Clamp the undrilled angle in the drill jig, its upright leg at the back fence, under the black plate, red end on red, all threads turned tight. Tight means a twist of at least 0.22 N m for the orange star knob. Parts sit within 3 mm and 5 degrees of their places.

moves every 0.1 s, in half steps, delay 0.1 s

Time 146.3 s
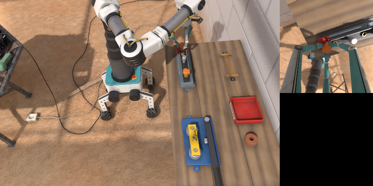C553 R533731503500600500419500441028t500480698i518510699m482511699e472679442

R496496502500654500500i457477478m541474478e495496498
R497496503500654500500
R496496502500656500500
R496496502500656500500
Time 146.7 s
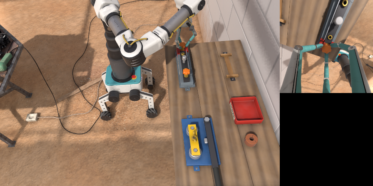C553 R533731503500600500406500535028t500480699i518510699m482511699e472679442

R497496503500656500500
R497496503500654500500
R497496503500654500500t500532487i458478478m540474478
R497496503500654500500t500525491i467483485m531480485
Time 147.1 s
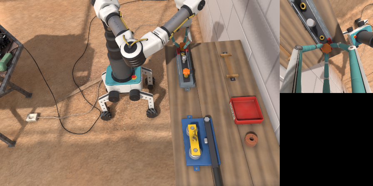C553 R533731503500600500467500594028t500480698i518510699m482511699e472680442

R497496503500656500500t500508498i488494497m511493497
R497496503500648500500t500499500i501500500m499500500
R499496503500614500500t500499500i501501500m499500500e494496496
R499496503500572500500t500499500i501501500m499501500
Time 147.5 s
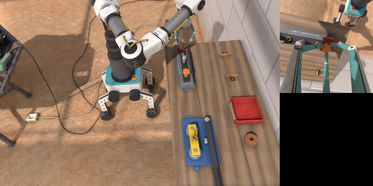C553 R533731503500600500547500588033t500478699i520511699m480512699e473681442

R498496501500536500500t500498500i501502500m499501500
Rt500496500i503502500m497502500
hold
R499498503m497501500
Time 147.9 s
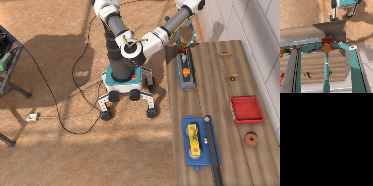C553 R533731503500600500560500580038t500475699i522513700m479513699e472680442

Rt500499500i501501500
Ri501501500
Rt500499500m499500500
hold
R497498503
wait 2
R499498503500450500500
R499498503499400498500
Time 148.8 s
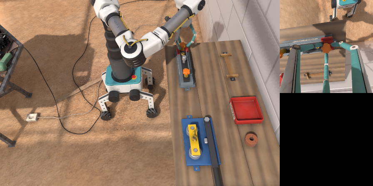C553 R533731503500600500560500580043t500472699i524514700m476514699e472680442

R499498503499362498500
R499498503499350498500
R499498503500346500500
R499496503500344500500
